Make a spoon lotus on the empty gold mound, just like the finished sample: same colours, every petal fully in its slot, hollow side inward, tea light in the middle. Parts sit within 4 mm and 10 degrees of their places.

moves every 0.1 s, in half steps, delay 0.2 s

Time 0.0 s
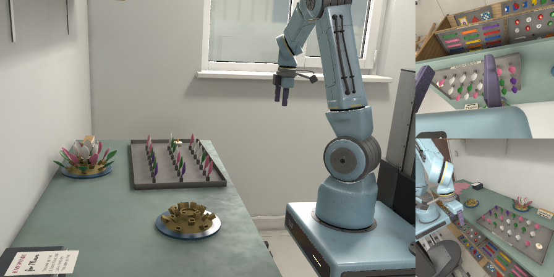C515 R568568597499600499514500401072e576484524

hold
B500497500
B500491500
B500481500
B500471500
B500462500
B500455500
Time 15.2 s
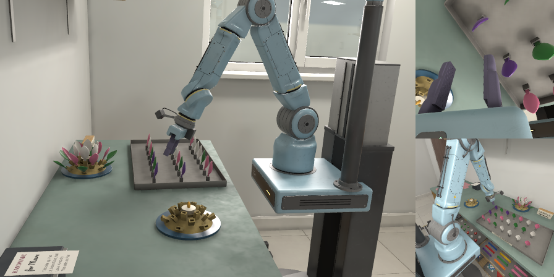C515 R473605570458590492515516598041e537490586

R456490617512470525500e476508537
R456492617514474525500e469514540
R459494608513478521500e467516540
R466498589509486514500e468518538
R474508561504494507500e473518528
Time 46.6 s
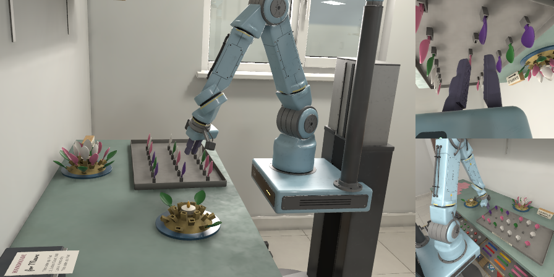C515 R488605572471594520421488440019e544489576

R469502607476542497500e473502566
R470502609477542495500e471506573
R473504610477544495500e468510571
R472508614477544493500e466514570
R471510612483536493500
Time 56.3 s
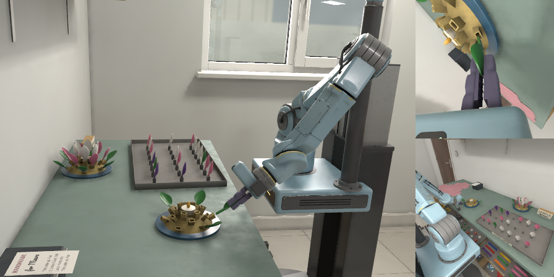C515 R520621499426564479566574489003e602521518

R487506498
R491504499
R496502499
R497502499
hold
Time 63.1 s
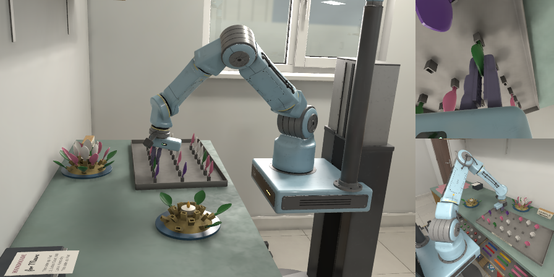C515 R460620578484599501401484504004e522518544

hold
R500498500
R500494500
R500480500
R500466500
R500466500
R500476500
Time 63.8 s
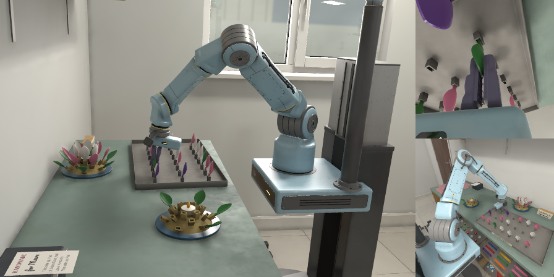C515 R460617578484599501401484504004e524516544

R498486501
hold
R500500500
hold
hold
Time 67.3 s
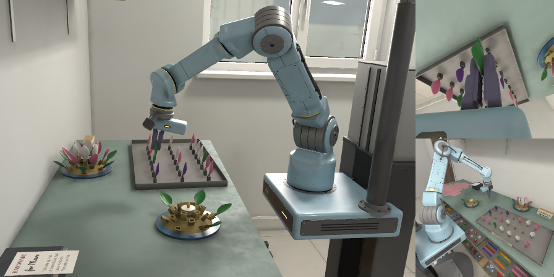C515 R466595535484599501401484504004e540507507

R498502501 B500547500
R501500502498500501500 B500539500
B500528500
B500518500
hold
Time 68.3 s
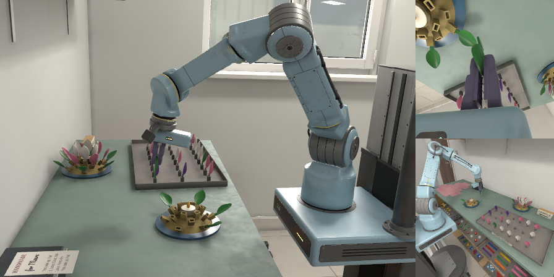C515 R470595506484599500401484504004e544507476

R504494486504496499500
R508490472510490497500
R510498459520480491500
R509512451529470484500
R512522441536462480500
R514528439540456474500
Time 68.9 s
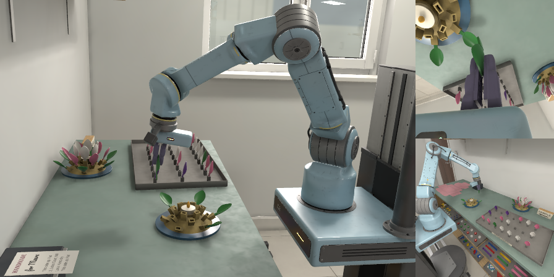C515 R472594501487599507401487494003e547508471

R515534436541454470500
R514536439538456467500
R514538441536456463500
R514542441535458459500
R515544443534462457500
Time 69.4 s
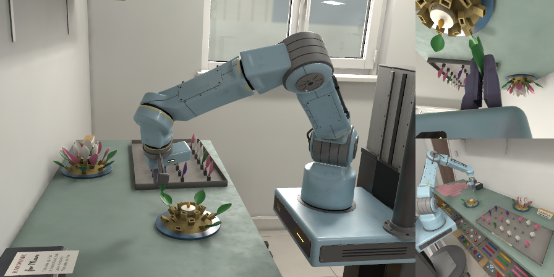C515 R476603483503591542415525453003e548526452

R516544444534464455500
R516544451528468457500
R516540459523474461500
R514532472515484474500
R512526486506494487500
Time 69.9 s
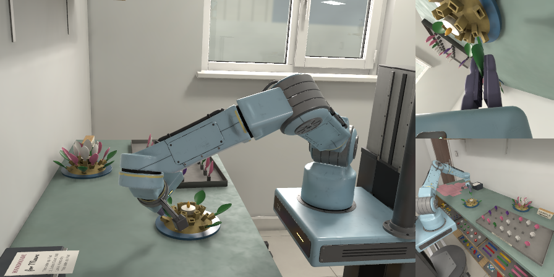C515 R480614468516570570452568444003e544545444

R507514496
hold
R502500499500500500500
hold
hold
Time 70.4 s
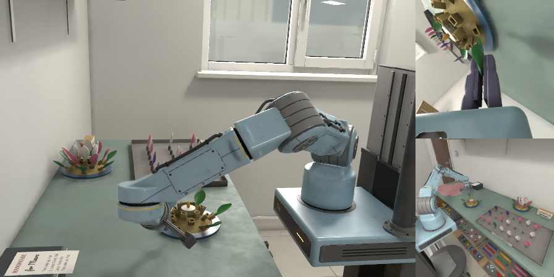C515 R482619465519565574462574445004e543548443

hold
R503506510
R507512521502498499500
R508514525e508504493
R509512522500500500500
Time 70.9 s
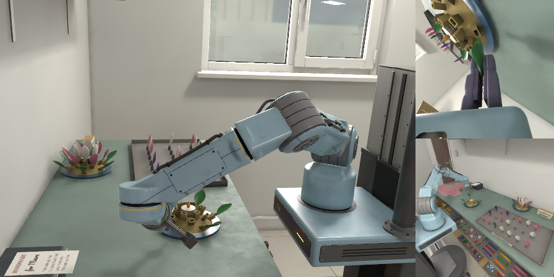C515 R483619467519564574462574445004e544548442

R506510519
R505510515
R504508511
R502504508
R501502504
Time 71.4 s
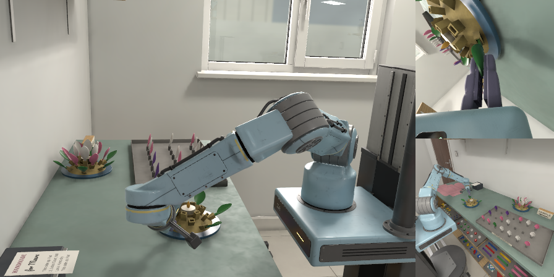C515 R485623472519564575462575445004e545548442

hold
hold
R501500502500500500513
hold
hold
hold
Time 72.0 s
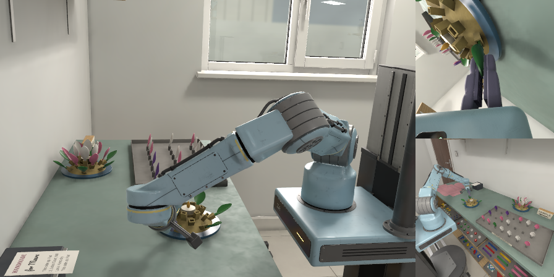C515 R485623473518564575462575445007e545548442

hold
hold
R498500494
R496500487
R491490473
R486472458
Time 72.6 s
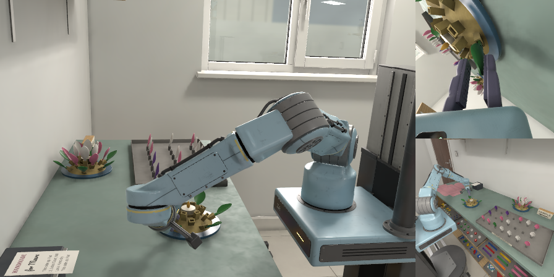C515 R485623472518564575462575445019e545548441

R488460462
R494460481501502502500
R499462515499506509500
R504464551495510518500
R510466581492520532522
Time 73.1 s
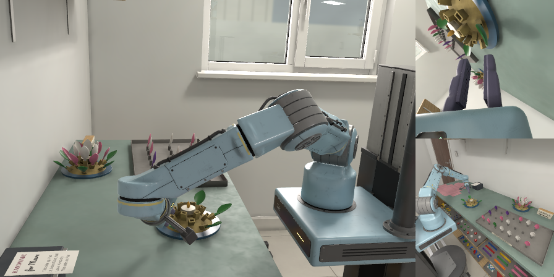C515 R482615465518564575461574446019e545547442

R511472597486530547500e535442512
R511476604484536554500
R511478604484538554500
R511480606481540552500
R514482607479542551500
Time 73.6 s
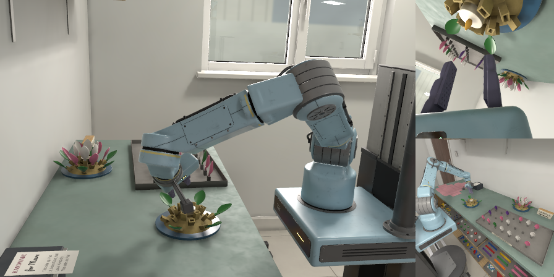C515 R485606492507578562420542456041e553530447

R516482608476544550500
R516486608475544546500
R517488612474546544500
R519488611474548542500
R521490609471548539500
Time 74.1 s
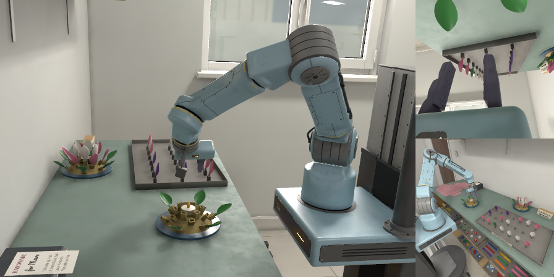C515 R488603519492589545401498487041e553517457

R521494605469544535500
R521496603468544531500e483436634
R523496604468546529500e482454626
R524500606465546528500e475472611
R526502607461548528500e458496591
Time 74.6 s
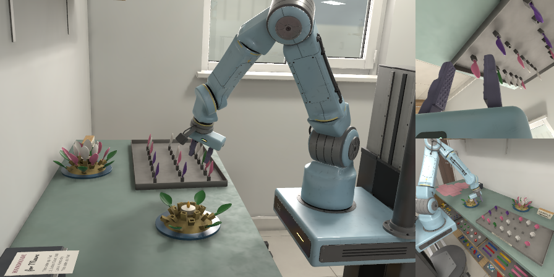C515 R494601551475594524415467541041e546496494

R525504610460548526500e436522574
R524506606459546524500e420540570
R523510604457546522500e411554582
R523512604456544519500e411566596
R522516600457542516500e422572609
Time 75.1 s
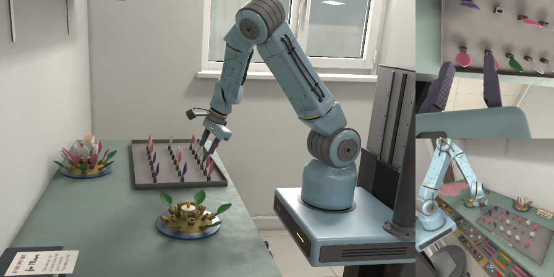C515 R501602580459591503451475584041e528503517

R519522599462536512500e447560620
R515526590471526509500
R506528563483514506500e495526588
R498526534492506502500e498518551
R497516511
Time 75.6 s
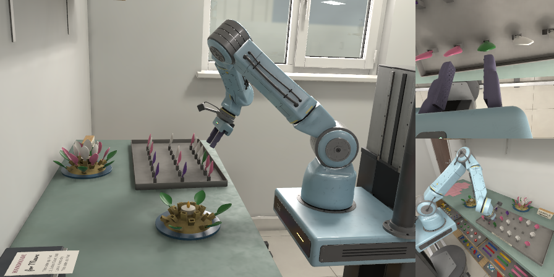C515 R505607604449585490478499598041e516515542

hold
hold
hold
R491516499498500501500
R483530499496500501500
R481536500
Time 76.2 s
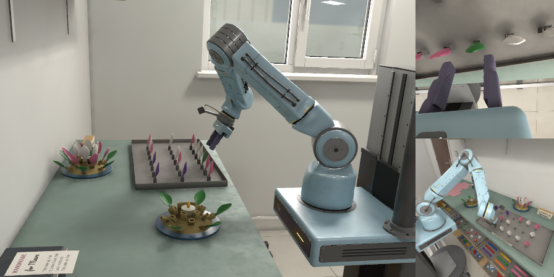C515 R505610606448585489480500598041e516518549

R487534498
R491530497
R492524496
R496516493
R498508492
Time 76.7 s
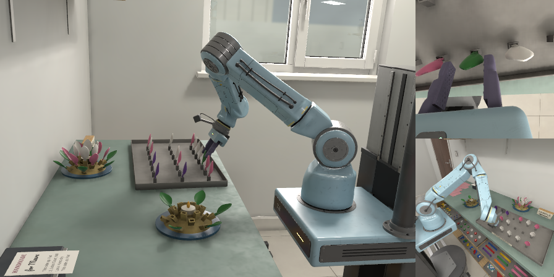C515 R501619606448584487480502598041e511524551

R499502496
R499502498
R500502500500500500483
R500500500
hold
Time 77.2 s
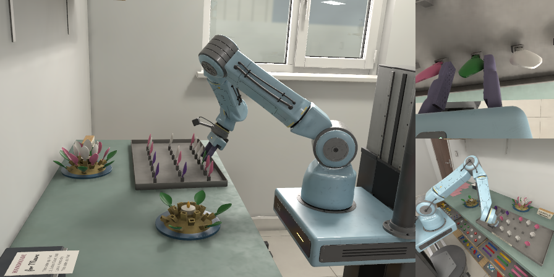C515 R500621604448584488480502598041e510526550

hold
hold
hold
R500500500499500498500
R499496498502500493490
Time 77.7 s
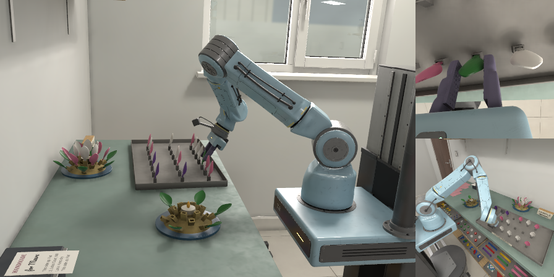C515 R500621604448584487480502598031e510526550

R497490499507500489500
R497476499506500492500
R500466500
R500466500
R500476500
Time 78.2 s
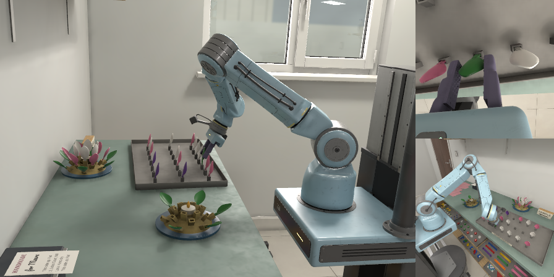C515 R500616604453588490480500598030e511523545

R500488500
hold
hold
hold
R498482494
R493464485501500497500
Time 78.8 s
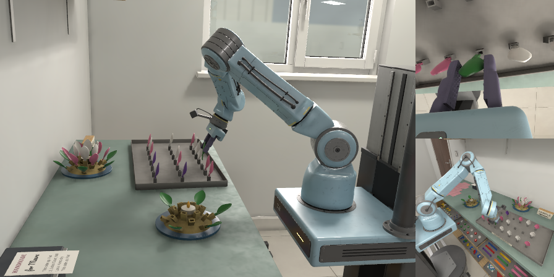C515 R500613604453588490480500598030e512521544

R483452455503500491500
R471450425503500482500
R464458402505502475500e526464380
R460470395505502471500e534468384
R458480390507500468500e522494379
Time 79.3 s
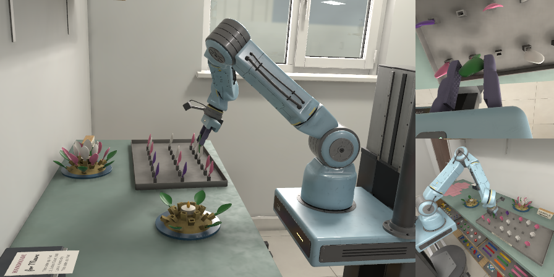C515 R495602589464593492480501598030e517513523

R457488386506500467500
R453496383506502467500
R454500385507502468500
R455504382507502468500
R455508382506502467500
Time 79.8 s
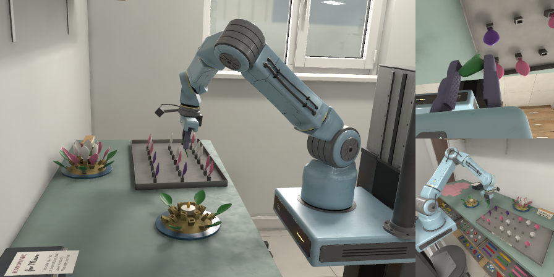C515 R483599558494600498481501598030e520518491

R455514382506502467500
R457518381506502467500
R458522385507500468500
R458526383507500468500
R461534386505502469500
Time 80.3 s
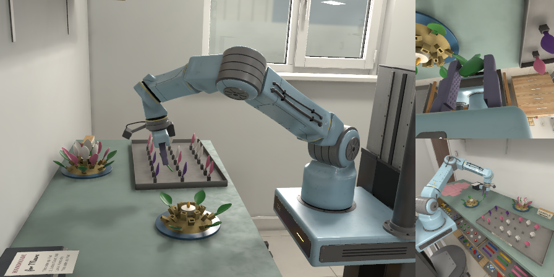C515 R472602529522597504482500598030e520529476

R464540388505502469500
R471550398503500472500
R482556411503500478500
R498550442502502487500
R510540472
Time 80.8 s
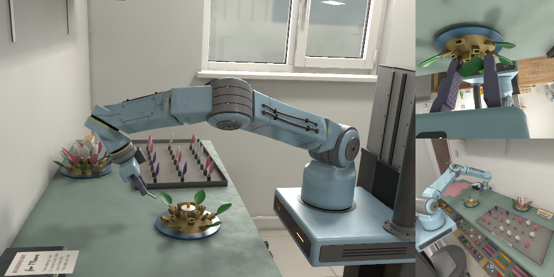C515 R463613499549587509482499598030e514546471

R510520492
hold
R500500500
hold
R502502499
R513508500497500499500
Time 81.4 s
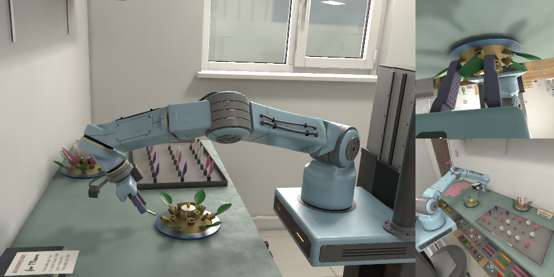C515 R465619493552585509483499599030e513553468

R523514501494500496500
R526514502495500497500
R522512503e512504484
R520510502
R513508502
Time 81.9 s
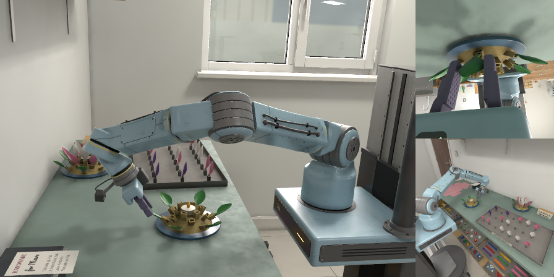C515 R469622493554584507484503599030e515552467

hold
hold
R502502499500500500510
hold
hold
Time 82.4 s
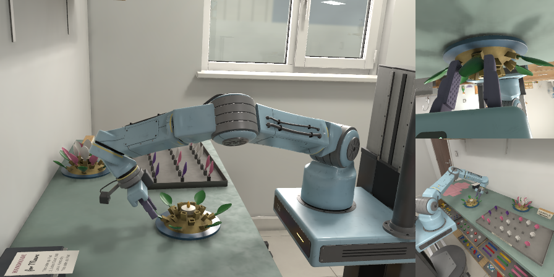C515 R471623493553584507483503599031e516553464

hold
R498498501
R494490502
R487482504
R476464504
R467448502
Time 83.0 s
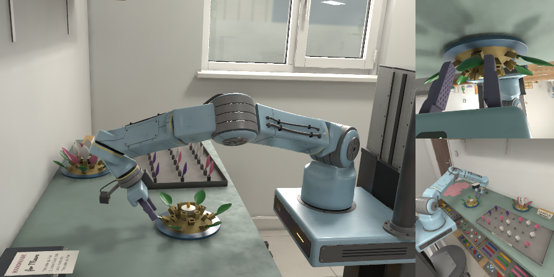C515 R471622494553584507483503599041e516552465

R466444519498496501500
R472452545495492504500
R477462577488484508500
R481472603483474514478
R483482621482466516500
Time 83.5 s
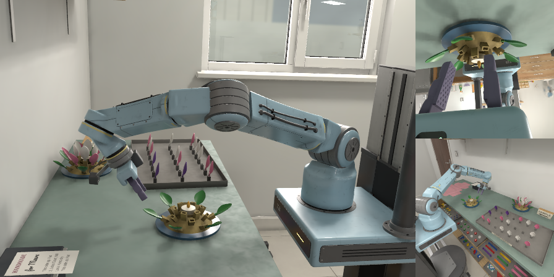C515 R463609501551586507479505598041e512544476

R485488623481464519500
R486494624481462519500
R486496624483460520500
R487498622487460519500e487476569
R488498624487460519500e489478575
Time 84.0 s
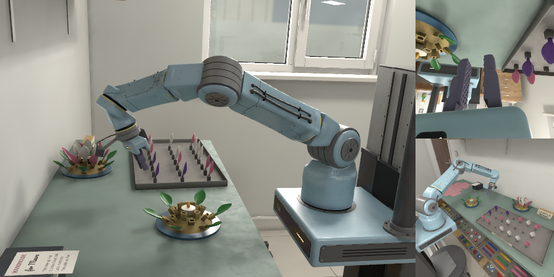C515 R458606533534594504447515583019e508533494

R488500624490460520500
R490500623490460520500
R489502621492458520500
R489504621494460521500
R489504621497460522500
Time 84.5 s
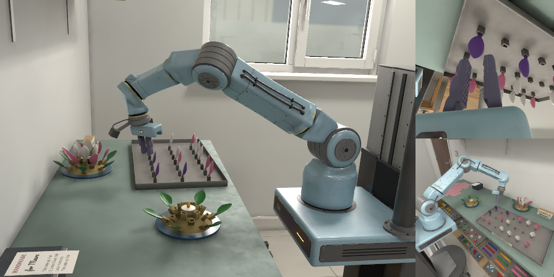C515 R455605564516599503420511558019e506529513

R490504623497458522500
R489506621498458520500
R491506621500460521500
R491508614502466518500
R492510604502474514500
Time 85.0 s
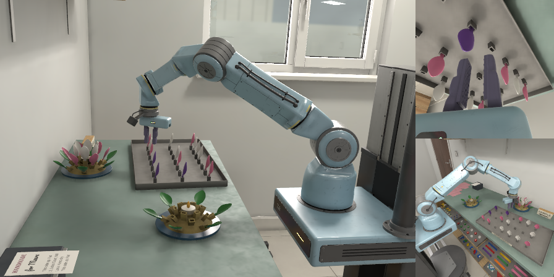C515 R452607597495600501403495523019e507528541

R491516576501484508500
R493516551
R495510523
R498504507
hold
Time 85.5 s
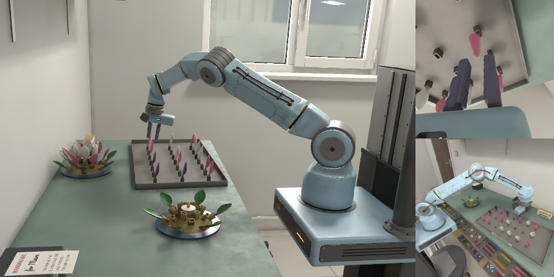C515 R450610622484599500401484502019e509536563

hold
R502514499e494508494
R504526499502502499500
R501532497
R500528500
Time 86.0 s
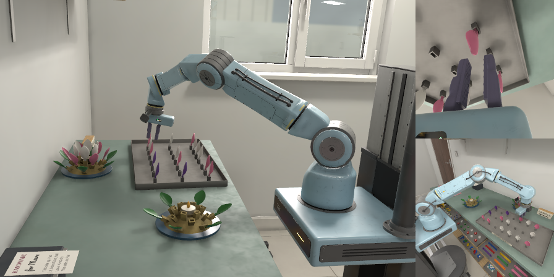C515 R450612622484599500401484503019e508538562

R501526502
R500522500
R500514500
R500510500
hold
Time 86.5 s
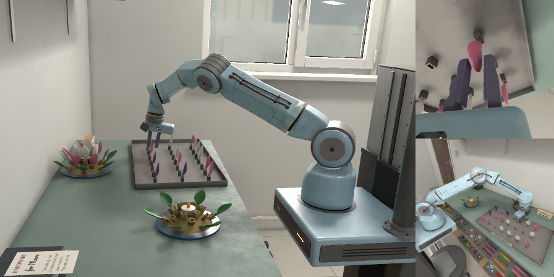C515 R450619622484599501401484503019e507540563

hold
R500500500500500500481
hold
hold
hold
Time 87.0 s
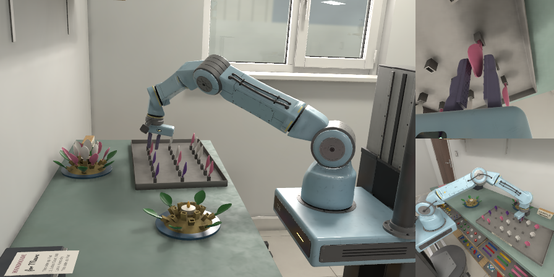C515 R450620622484599501401484503011e506541563

hold
hold
hold
R500496500
R500490500
R500476500
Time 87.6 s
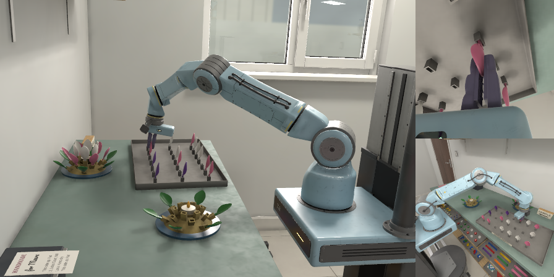C515 R450620622484599501401484503003e507540563

R500466500
R500468500
R500476500
R500488500
hold
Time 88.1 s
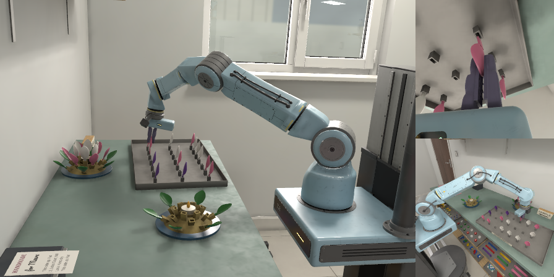C515 R450614622484599501401484503003e508538562

hold
R500482494
R503464484
R509450455499504496500
R513448422497508490500
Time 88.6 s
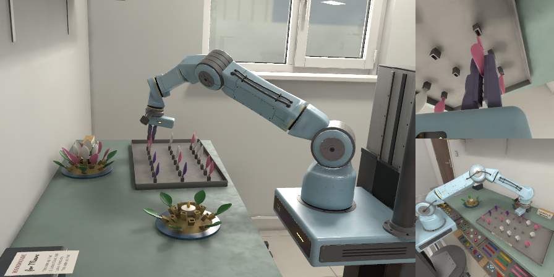C515 R450611622484599501401484503003e508536562

R514454394497512484500
R519466383496516480500
R520478374495516478500
R520484374495516478500
R521490376497516478500
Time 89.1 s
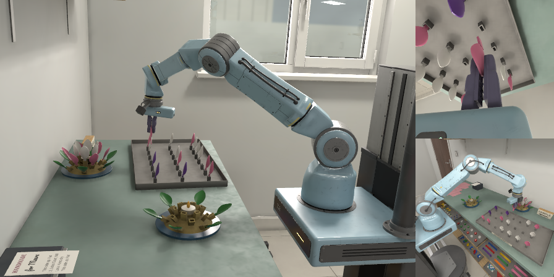C515 R454598597496600499401496514003e511521539

R519496372497516478500e506488408
R521500371498516480500e506494410
R520502374500516479500
R520504374500516479500
R520508374500516479500
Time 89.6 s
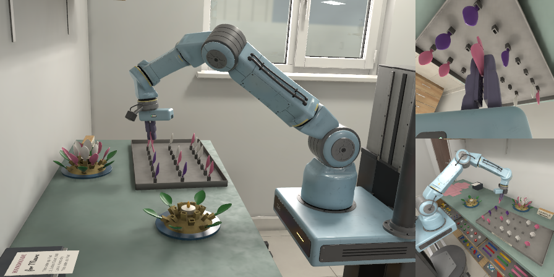C515 R460596562515599496405516528003e513518515

R521514371500516479500
R522518373501516479500
R524522374501514479500
R525526376501514479500
R525534389503512482500
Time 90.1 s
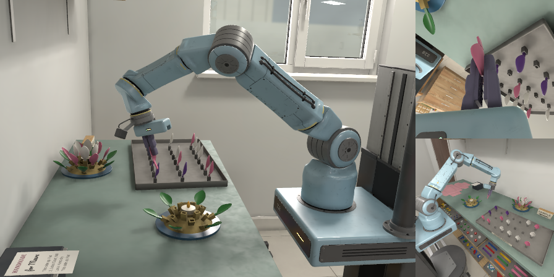C515 R465599532532595494414531541003e516519499

R525540403502508487500
R523538436499506492500
R519532467
R511520488
hold
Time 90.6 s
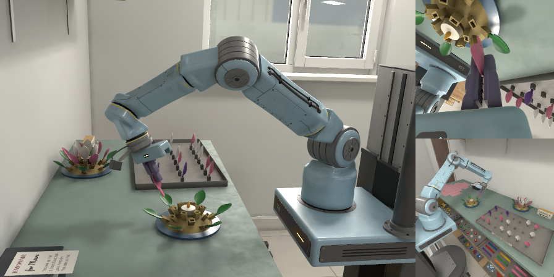C515 R473609503545589492424543549003e518526483

hold
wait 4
R500498500
hold
hold
hold
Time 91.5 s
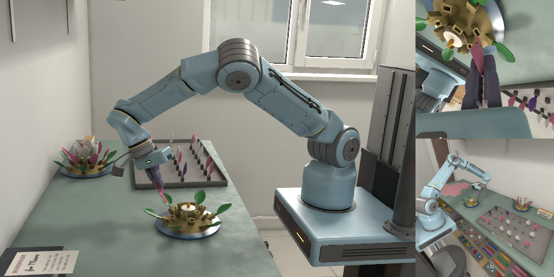C515 R474610503545589491424543549003e518526483

R506510498499500498500
R511520496499500496500
R513524496
R513522496
R513518496
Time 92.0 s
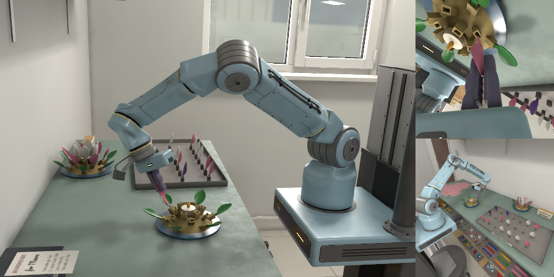C515 R476614502546588491425544549003e518527482

R511514496e502508487
R508510498
R506508498
hold
hold
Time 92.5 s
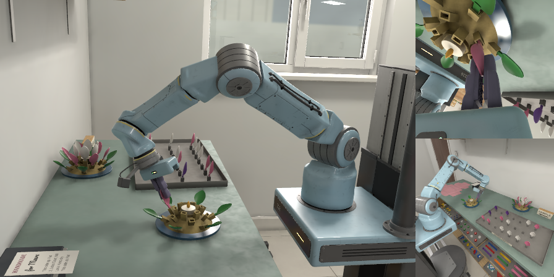C515 R478617501546588491425544549003e518528479

R500500500
hold
hold
hold
R500500500500500500513
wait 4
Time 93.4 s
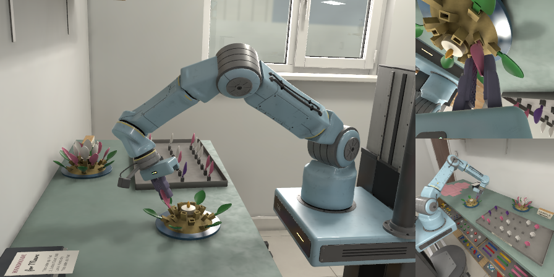C515 R478617501546588491425544549019e518528479

R495498504
R487494506
R479478507
R475460508
R481458513
